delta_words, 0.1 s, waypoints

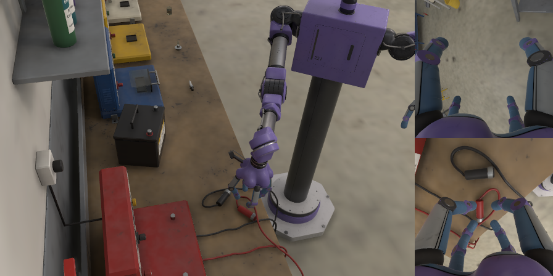R 187 1270 986, -12 99 -3, 99 12 12, 54, tips 0 -36 179, 37 0 179, 0 37 179, -36 0 179. L 833 970 1069, -2 81 -59, -95 18 27, 195, tips 0 110 179, 110 0 179, 0 -110 179, -110 0 179. Camera 1355, 2 70 71, 100 -3 0

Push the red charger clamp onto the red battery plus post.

R left 7 up 3 near 2 tipnear 2 cw 8 tipright 1 open 1t500500500i500500500m500500500r500500500 L right 0
